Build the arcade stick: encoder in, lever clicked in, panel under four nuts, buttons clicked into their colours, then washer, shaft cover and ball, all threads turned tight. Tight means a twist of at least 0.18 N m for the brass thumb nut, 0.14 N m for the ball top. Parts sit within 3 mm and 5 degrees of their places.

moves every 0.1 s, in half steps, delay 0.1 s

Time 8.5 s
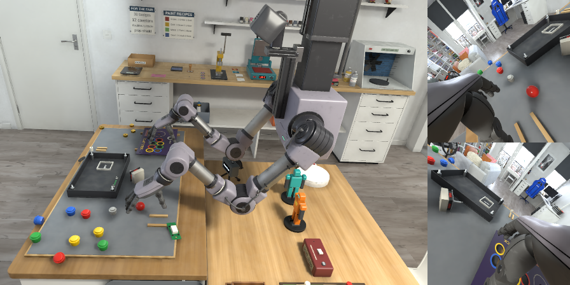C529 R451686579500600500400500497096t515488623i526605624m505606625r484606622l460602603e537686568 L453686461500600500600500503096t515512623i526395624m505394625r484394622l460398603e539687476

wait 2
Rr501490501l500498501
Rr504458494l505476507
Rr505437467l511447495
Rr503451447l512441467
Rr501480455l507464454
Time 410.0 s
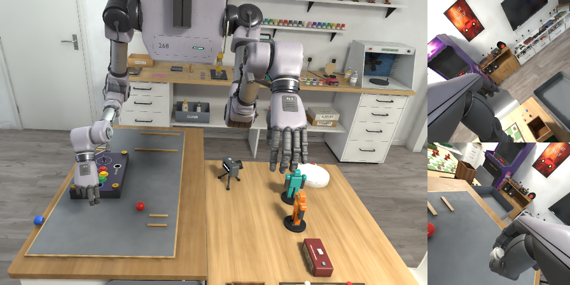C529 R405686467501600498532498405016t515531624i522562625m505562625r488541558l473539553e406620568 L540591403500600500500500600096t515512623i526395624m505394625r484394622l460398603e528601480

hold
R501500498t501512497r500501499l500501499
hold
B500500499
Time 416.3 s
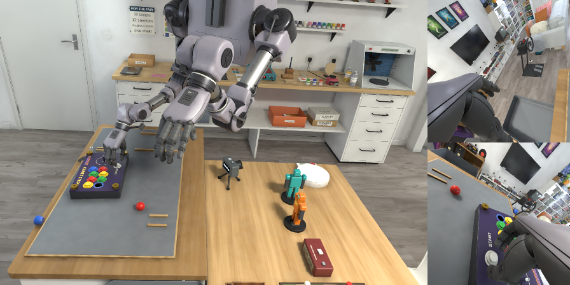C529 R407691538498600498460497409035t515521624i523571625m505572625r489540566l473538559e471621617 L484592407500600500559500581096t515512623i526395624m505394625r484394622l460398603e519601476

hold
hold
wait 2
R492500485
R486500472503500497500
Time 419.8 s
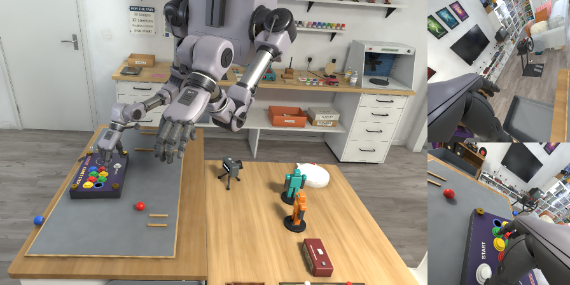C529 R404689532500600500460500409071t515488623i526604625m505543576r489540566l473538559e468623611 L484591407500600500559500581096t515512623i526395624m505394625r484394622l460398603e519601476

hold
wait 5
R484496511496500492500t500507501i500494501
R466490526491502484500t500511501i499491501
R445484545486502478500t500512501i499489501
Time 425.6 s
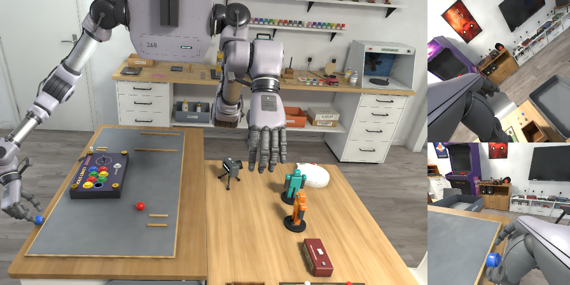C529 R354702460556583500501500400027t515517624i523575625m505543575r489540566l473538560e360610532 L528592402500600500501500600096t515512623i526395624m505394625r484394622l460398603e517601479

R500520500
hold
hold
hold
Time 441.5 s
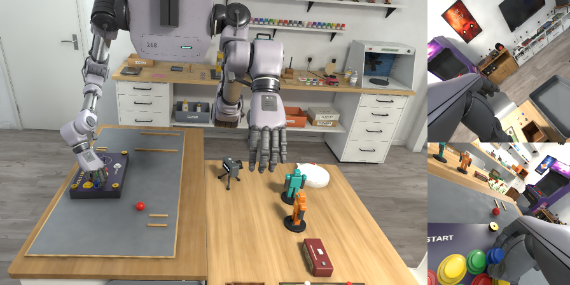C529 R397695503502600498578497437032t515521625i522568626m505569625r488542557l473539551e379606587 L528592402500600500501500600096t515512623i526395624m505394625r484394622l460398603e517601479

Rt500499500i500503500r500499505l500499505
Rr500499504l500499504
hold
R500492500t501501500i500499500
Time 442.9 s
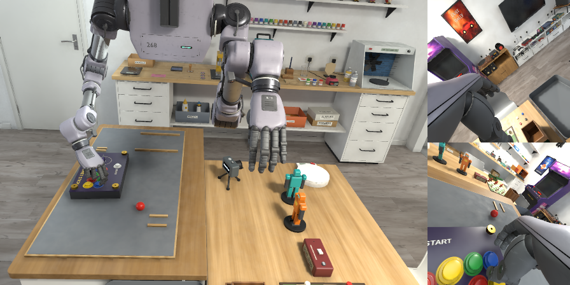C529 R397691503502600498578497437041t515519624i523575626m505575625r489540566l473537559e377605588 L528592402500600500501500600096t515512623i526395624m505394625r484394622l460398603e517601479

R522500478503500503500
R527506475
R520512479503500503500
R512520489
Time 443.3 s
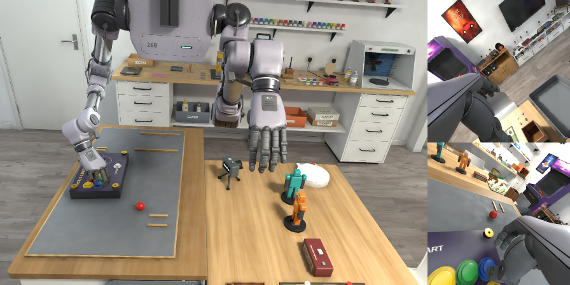C529 R401692499501600499578499437041t515519624i523575626m505575625r489540566l473537559e386610585 L528592402500600500501500600096t515512623i526395624m505394625r484394622l460398603e517601479

R506524496
R502530501t499504500
R501532503t499505500
R503532505t498506500
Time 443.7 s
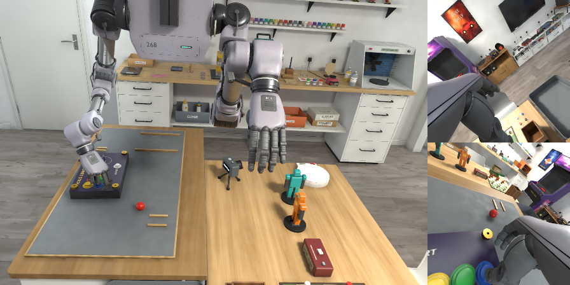C529 R402693497498600501578503437045t517514624i523575626m505575625r489540566l473537559e389612583 L528592402500600500501500600096t515512623i526395624m505394625r484394622l460398603e517601479

R502532507t497507500
Rt496508501
Rt496508501
R504528506t496508501
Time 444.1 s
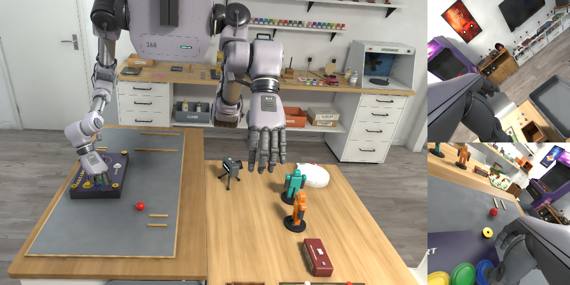C529 R402693498496600503577504437044t517516624i523575626m505575625r489540566l473537559e390612583 L528592402500600500501500600096t515512623i526395624m505394625r484394622l460398603e517601479

R505516504t495509500
R503502503
R502486501
R503474499t498508500
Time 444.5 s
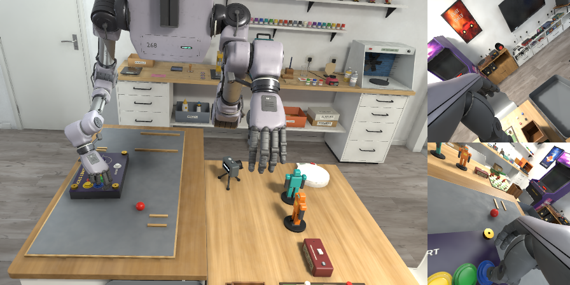C529 R402692498498600501578502437037t512523624i523575626m505575625r489540566l473537559e388611584 L528592402500600500501500600096t515512623i526395624m505394625r484394622l460398603e517601479

R500478500t501499500
Rt503495500
hold
hold
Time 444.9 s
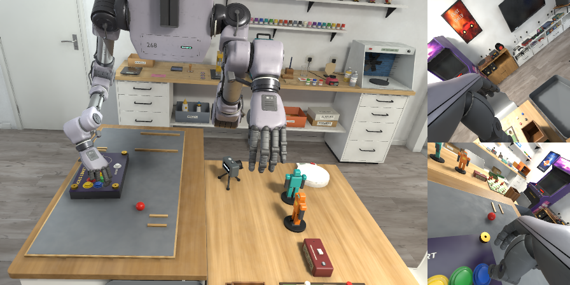C529 R402689498500600500578500437038t514521624i523575626m505575625r489540566l473537559e386610585 L528591402500600500501500600096t515512623i526395624m505394625r484394622l460398603e517601479

Rt500498500
Rt500496501i500505501m500496498
Rt500487502i501514502m500483488
Rt500477500i502523500m500471468
Rt500475498i502523498m500476459
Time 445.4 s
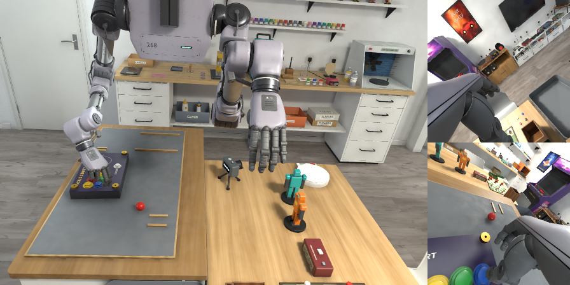C529 R402689498500600500578500437048t515510626i524585628m505561616r489540566l473537559e386610585 L528591402500600500501500600096t515512623i526395624m505394625r484394622l460398603e517601479

Rt500482497m500489466
Rm500498486
Rm500499494
Ri500501500m500500497
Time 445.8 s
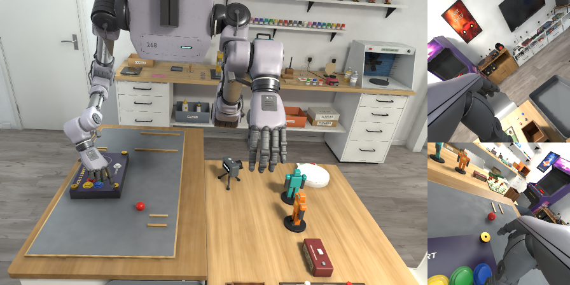C529 R402689498500600500578500437070t515489623i526604625m505544578r489540566l473537559e386610585 L528591402500600500501500600096t515512623i526395624m505394625r484394622l460398603e517601479

hold
hold
R491498489503504497500t500506501i500499500
R479496476506510496500t500509502i499496501
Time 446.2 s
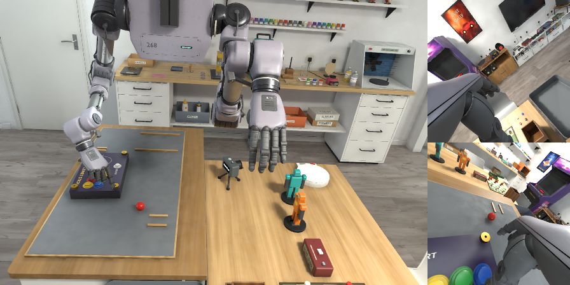C529 R402689498500600500578500437071t515488623i526604625m505544575r489540566l473537559e386610585 L528591402500600500501500600096t515512623i526395624m505394625r484394622l460398603e517601479

R463490458509518492500t500511501i499493500
R453488446510524489500t500511499i499493499
R448488440510526489500t500510495i499493499
R450488443512526489500t500509491i499493497
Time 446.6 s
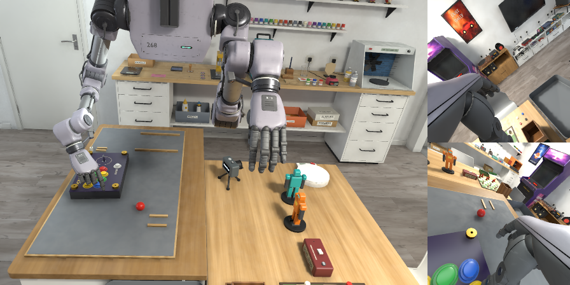C529 R396687490506600506570500428053t515501625i525594626m505544575r489540566l473537559e376610578 L528591402500600500501500600096t515512623i526395624m505394625r484394622l460398603e517601479

R462490456509520492500t500509487i499492492
R472494470506514496500t500509488i499491488
R487498487503508497500t500504493i499491487
Rt501504497i500496493
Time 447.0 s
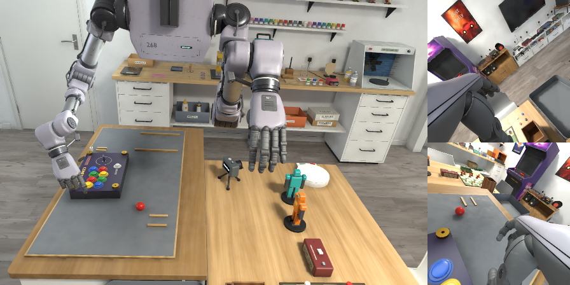C529 R387685480513598511558502418034t515514611i524582618m505544575r489540566l473537559e368610569 L528591402500600500501500600096t515512623i526395624m505394625r484394622l460398603e517601479

R500500500i500496497
Rt501504499i500496498m500500499
Rt500501500i500500499 B499500499
Rt500501501i500499500 B493500491
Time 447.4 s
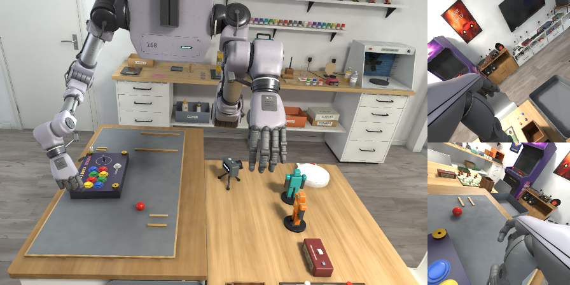C529 R387685480514598512557502418025t516519608i523575609m505544574r489540566l473537559e367610569 L528591402500600500501500600096t515512623i526395624m505394625r484394622l460398603e517601479

B482500477
B468501460
Rm500500501 B458502447
B450502436
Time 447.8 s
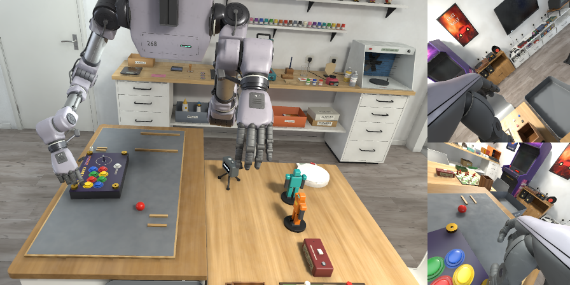C529 R382685492515598511551501414025t516519609i523574610m505544574r489540566l473537559e369610582 L519591405500600500508500600096t515512623i526395624m505394625r484394622l460398603e512601483

B446502431
B446502432
B449502435
B456502443
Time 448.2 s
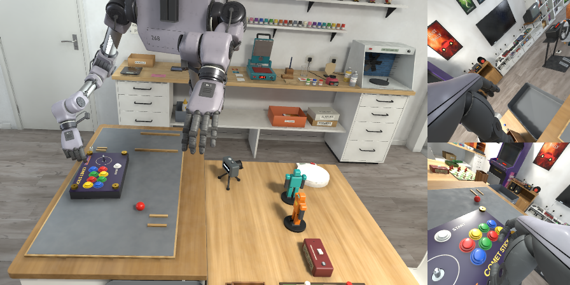C529 R374685538517598507531502405024t516519609i523574610m505544575r489540566l473537559e383610633 L488592423500600500530500595096t515512623i526395624m505394625r484394622l460398603e497601502

B465501456
B478500472
B490500487
hold
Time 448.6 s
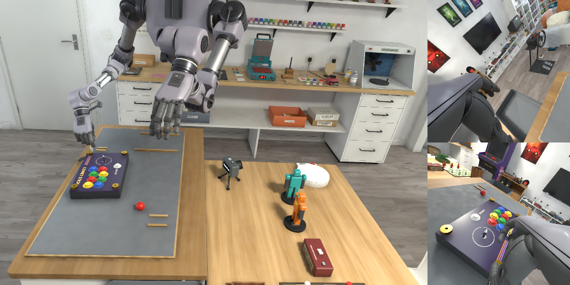C529 R374685563518598505519501402025t516519609i523574610m505544575r489540566l473537559e392610652 L473592435500600500541500591096t515512623i526395624m505394625r484394622l460398603e493601510

hold
hold
hold
hold
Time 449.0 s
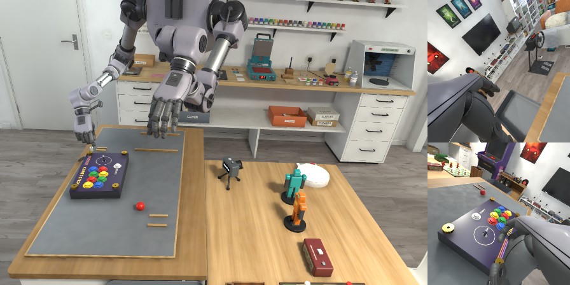C529 R374685562517598505520501402025t516519609i523574610m505544575r489540566l473537559e392610651 L473592434500600500541500591096t515512623i526395624m505394625r484394622l460398603e493601510

R491504501501504496500
R479506506503510492500
R461510508502516488500
R450516511504522482500
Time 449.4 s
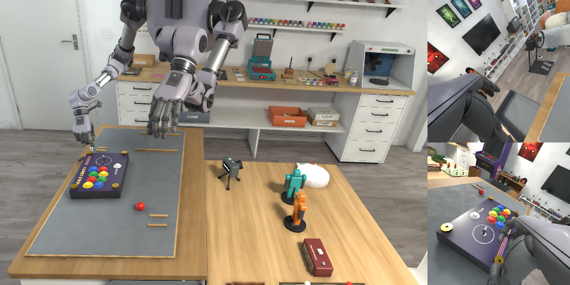C529 R371686562521598505515502401025t516519609i523574610m505544575r489540566l473537559e388608651 L473591434500600500541500591096t515512623i526395624m505394625r484394622l460398603e493601510

R443520512505524480500
R443526512505524480500
R447544512504524482500
R453560509503522484500
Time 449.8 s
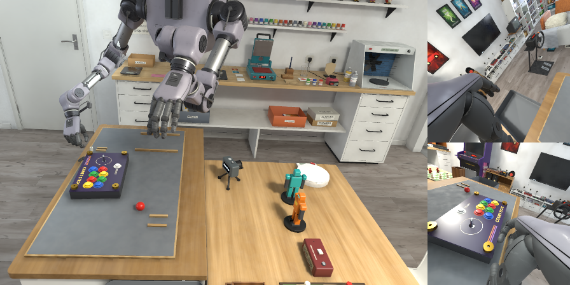C529 R361690565535594504500504400025t516519609i523574610m505544575r489540566l473537559e381606648 L473592435500600500541500591096t515512623i526395624m505394625r484394622l460398603e493601510

R466556507502516488500
R477540505503510492500
R491522503
R497508501
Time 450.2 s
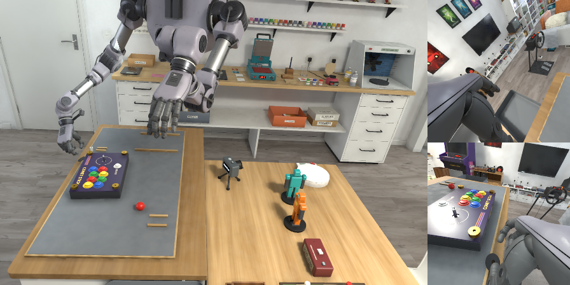C529 R354701566544590500487507401025t516519609i523574610m505544575r489540566l473537559e379610637 L473592434500600500541500591096t515512623i526395624m505394625r484394622l460398603e493601510

hold
hold
hold
hold
R498510499
